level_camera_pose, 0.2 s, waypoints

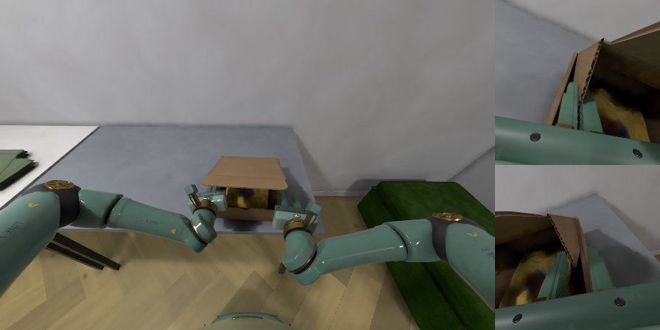R 134 454 308, 6 26 96, 99 10 -9, 26. L -121 477 378, 1 26 97, 99 -16 3, 3. Base. Head 0 45. Camera 619, 0 71 71, 100 0 0
R534613327506526596599510491026 L470619345501526597599484503003 B500500500 E500500

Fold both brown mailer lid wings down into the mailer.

R540613326506526596599510491030 L470619345501526597599484504005
